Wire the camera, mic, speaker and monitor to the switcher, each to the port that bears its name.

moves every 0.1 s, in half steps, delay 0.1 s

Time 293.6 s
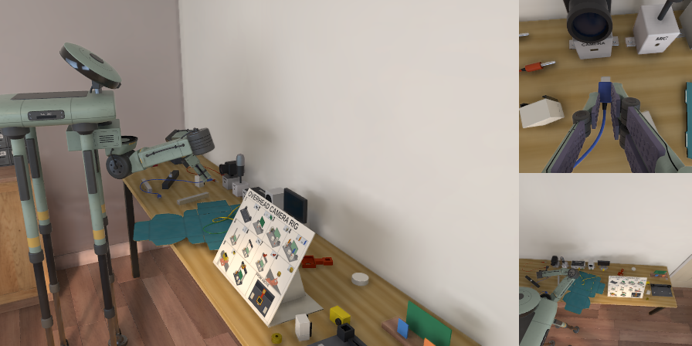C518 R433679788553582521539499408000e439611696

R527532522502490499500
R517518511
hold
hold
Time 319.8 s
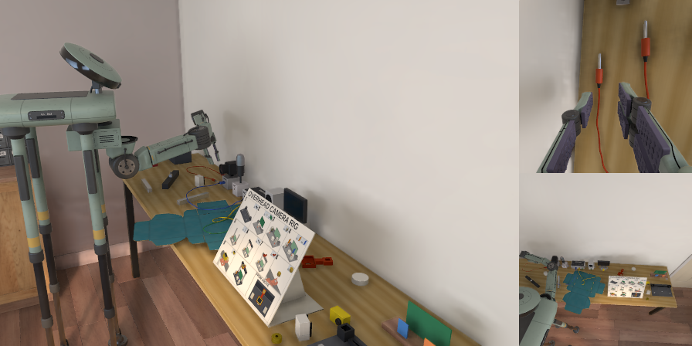C518 R439676851531595501419527448033e430623761

R513520502
R506508498500498500500
hold
hold
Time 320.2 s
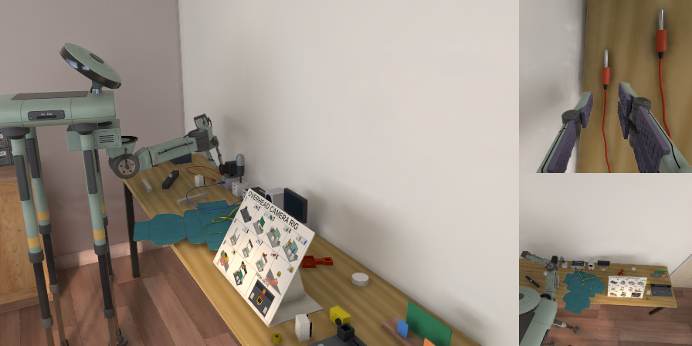C518 R442680853531595501419527449033e430626763

R508508499501500504492
R518520498503500508500
R524532496505500513500
R523538494506500517500
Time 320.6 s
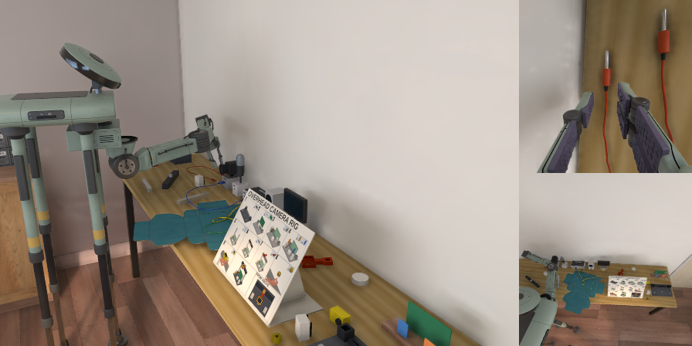C518 R444682853529596502418525449028e430628762

R517538494503500516500
R511536494502500512500
R503528497e504510494
R501520497
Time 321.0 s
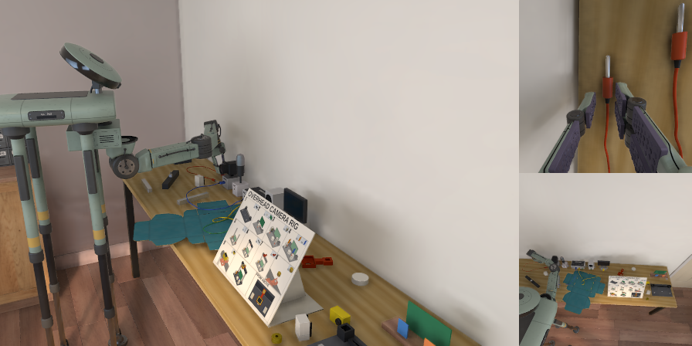C518 R448690852518598504416518449025e433634759

R500508500
hold
hold
R500500500500500500475
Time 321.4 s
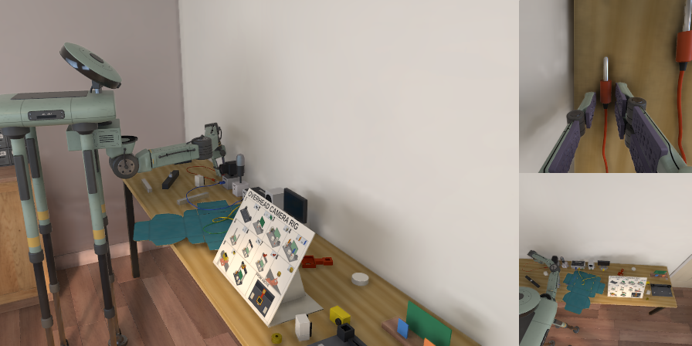C518 R448693852518598504416517449025e433634759

hold
hold
hold
hold
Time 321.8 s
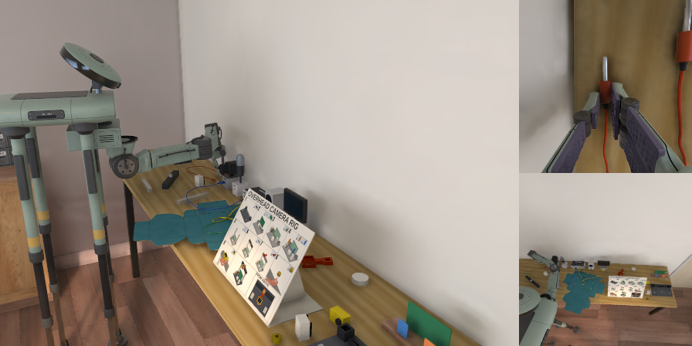C518 R448693852518598504416517449014e433634759

hold
hold
hold
hold
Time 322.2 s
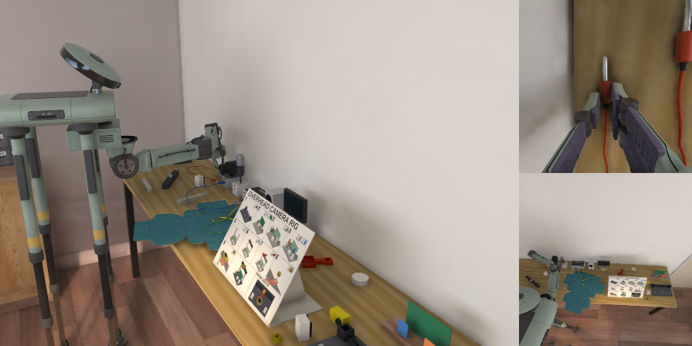C518 R448693852518598504416517449013e433634759

hold
R499482503
R497462503
R492438507
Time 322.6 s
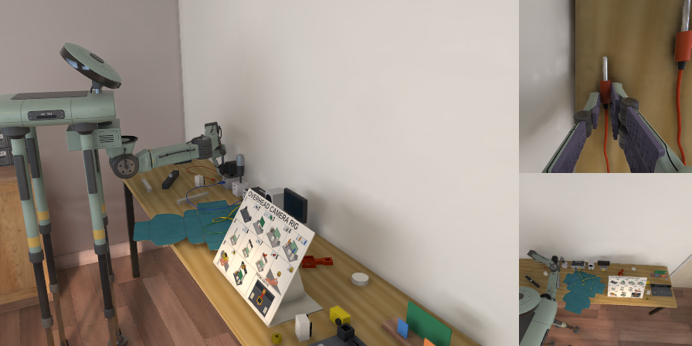C518 R448691852518598504416518449013e433634759

R484426510
R474412509e485452512
R466404506e484446510
R460398499e485446505
